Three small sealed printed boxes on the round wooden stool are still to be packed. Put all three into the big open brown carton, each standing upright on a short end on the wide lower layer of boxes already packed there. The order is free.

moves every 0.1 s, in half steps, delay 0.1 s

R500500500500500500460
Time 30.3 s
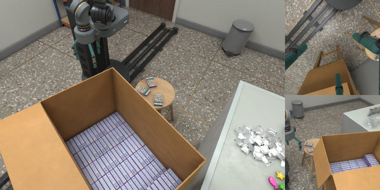C550 R433678459501600500552500585128e442567504

R520504509507494499460
R551512519518486496460
R574518527525480496460
R582518534527478497464
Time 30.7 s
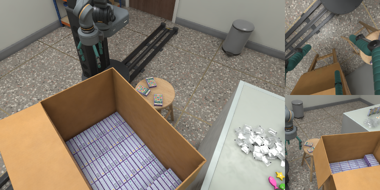C550 R440679462502600509546491588108e443568501

R581516540529476498500
R580514542529474498500
R580512542528474499500
R579510543525474500500
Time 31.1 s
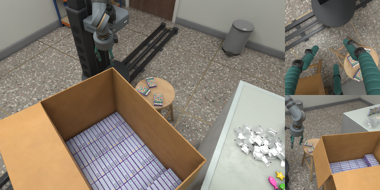C550 R457683470499595530529471591077e452571491

R579510548524474502500
R578510550524474502500
R578510552523472504500
R579508555522472505500
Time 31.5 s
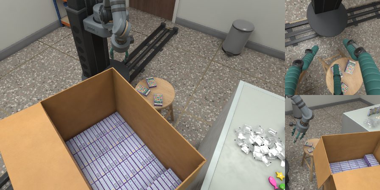C550 R474685481489588546512455589077e466575484

R580508558519472506500
R581510561519470506500
R582510563518470505500
R581510565516472504500
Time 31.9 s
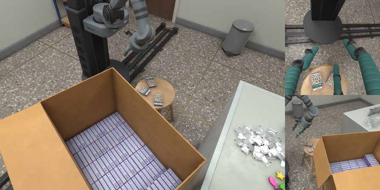C550 R492687494472579555495442581077e486582483

R580510567513472505500
R579512569511470504500
R574514568510472503500
R565512564509476500500
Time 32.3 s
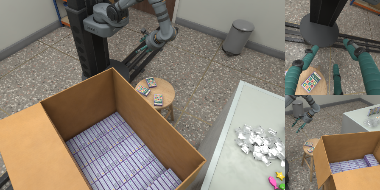C550 R509689509456572554480434572077e507590490

R545508543505484498500
R520504518
hold
hold
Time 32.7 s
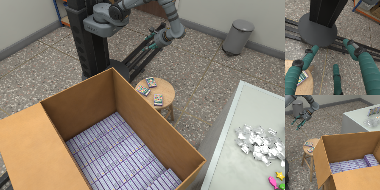C550 R516691517451570551473432568077e519594498

hold
hold
B500499500
B500493500
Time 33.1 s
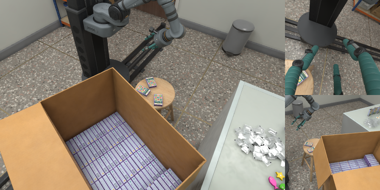C550 R516691517451571552473432568077e518594497

B500482500
B500469500
B500458500
B500449500
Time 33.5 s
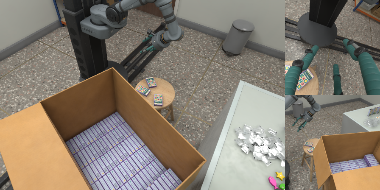C550 R512691509451571551473432568077e515594492

B500442500
B500437500
B500435500
B500435500
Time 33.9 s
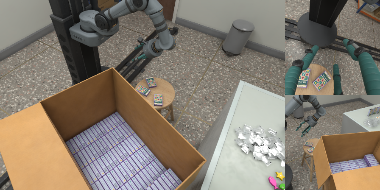C550 R498691487452571552473432568077e502594471

B500438501
B500442501
B500450500
B500458500
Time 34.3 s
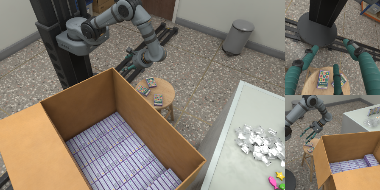C550 R484691464452571552473432568077e488594448

B500469500
B500480500
hold
hold
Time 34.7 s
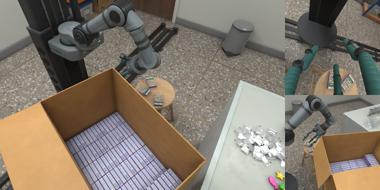C550 R478691454452570552473432568077e480594435

hold
hold
hold
hold
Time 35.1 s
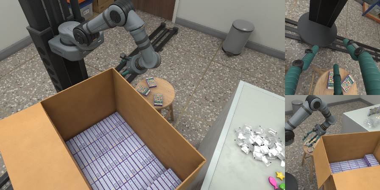C550 R478691454451571552473432568077e480594435

hold
R530522503504490497500
R561544506507480495500
R578560511509474496500
R580564512508472493500
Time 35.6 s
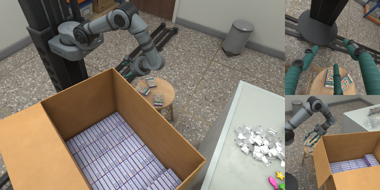C550 R484695455449570550468430564077e486600436

R582568513506474490500
R582570513505474487500
R579572514505474487500
R576574515503476486500
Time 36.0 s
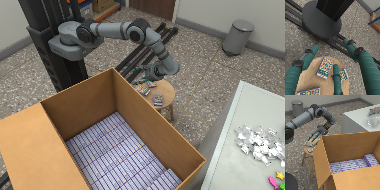C550 R502709458443570543452429552077e500621442

R567580514502480485500
R556586515500482484500
R530582512501488489500
R509568509500494496500
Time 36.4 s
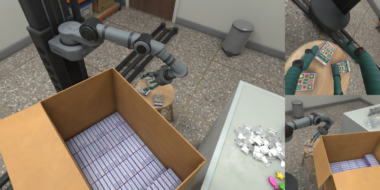C550 R515726461444575536438433541077e506645451

R500542504
hold
hold
hold
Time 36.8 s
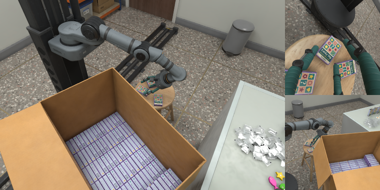C550 R516735463444575534436434539077e506656454

hold
hold
R494522506
R488542509
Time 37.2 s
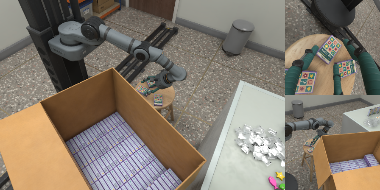C550 R516736463444576534436435540077e506656454

R487544511
R492532507
R495518504
hold
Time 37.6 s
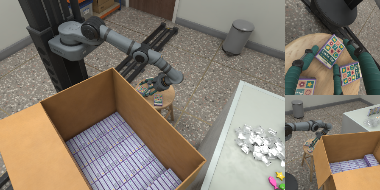C550 R513744465444575534436434540077e505661455

hold
hold
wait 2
R500500500502500501487
hold
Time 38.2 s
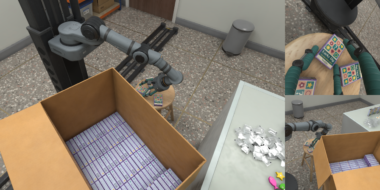C550 R513744465444576534436435540077e504661455

hold
hold
hold
hold
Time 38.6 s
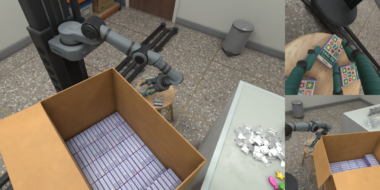C550 R513744465444575535436434539066e504663455

R501490498
R503472499
R500448500
R500424500
